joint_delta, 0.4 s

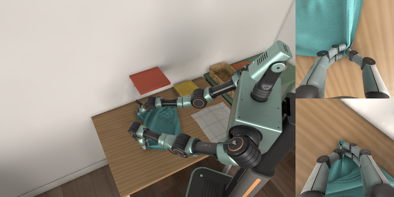R joints 42 -9 33 -27 -44 111, 728 -181 23, 56 -17 -81, -8 -99 15, 0, tips 0 -4 146, 12 3 148, -12 8 148. L joints 43 -13 35 3 -88 -57, 562 65 19, -19 -18 -97, -41 91 -9, 0, tips 0 8 145, 12 -5 148, -12 -11 146. Torso joints 771. Base. Camera 239 745 1297, 27 -62 -74, -93 -37 -3

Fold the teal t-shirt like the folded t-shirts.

R457500570514505469500t500516492i500487493m500486494 L510504484513495503500t500488494i500512494m500507498 B500500500
